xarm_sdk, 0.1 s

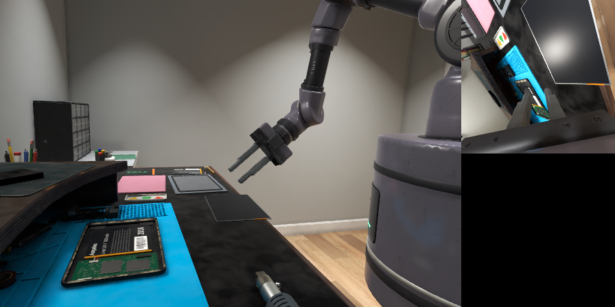R 490 -72 863, 48 62 -62, -61 -27 -74, 28. Camera 132 582 1017, 50 -85 -14, -86 -51 3
arm.set_servo_cartesian([490.3, -71.8, 862.6, -130.0, 14.5, -49.5])
arm.set_gripper_position(215)

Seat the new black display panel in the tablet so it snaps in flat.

arm.set_servo_cartesian([504.6, -100.8, 846.3, -127.0, 5.6, -48.0])
